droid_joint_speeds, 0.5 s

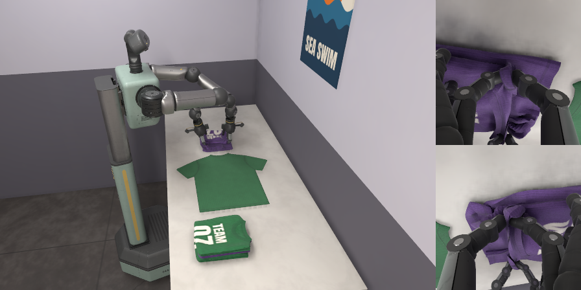R joints 87 2 -117 105 -64 -24 117, 423 38 841, 23 5 -97, 26 96 11, 1, tips 0 -11 143, 23 78 145, 0 8 145, -23 86 142. L joints 87 -9 -125 53 -66 16 -128, 583 0 834, -2 11 -99, -25 -96 -10, 1, tips 0 12 144, 23 -78 145, 0 -7 145, -23 -78 145. Torso joints 787. Base. Camera -172 -1609 1939, 33 78 -54, 92 -40 -1

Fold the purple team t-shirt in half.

[0.00, 0.00, 0.00, 0.00, 0.00, 0.00, 0.00, 0.89, 0.000, -0.021, 0.006, 0.000, 0.046, -0.030, 0.000, 0.031, 0.012, 0.000, 0.025, -0.020, 0.00, -0.01, 0.00, 0.00, 0.00, 0.00, 0.00, 0.88, 0.000, 0.025, 0.007, 0.000, -0.041, -0.026, 0.000, -0.036, 0.012, 0.000, -0.045, -0.030, 0.000, 0.000, 0.000, 0.000]
